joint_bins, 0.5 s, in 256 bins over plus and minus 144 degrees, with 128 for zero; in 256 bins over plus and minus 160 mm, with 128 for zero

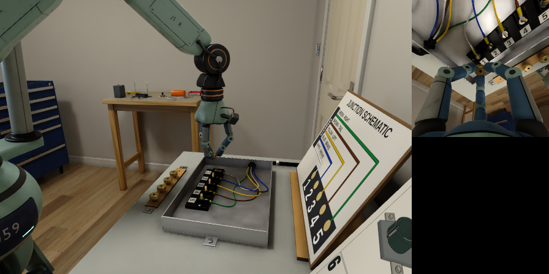R joints -34 38 88 -5 48 -162, 454 315 74, 0 0 -100, -94 -33 0, 16, tips 0 -16 146, 14 8 147, -14 8 146. Torso joints 290. Base. Camera 622 -348 343, -26 91 -31, 96 26 -3

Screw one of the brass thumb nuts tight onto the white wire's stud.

128 129 127 128 128 125 2 128 125 130 131 130 131 124 130 130 128 128 128 128
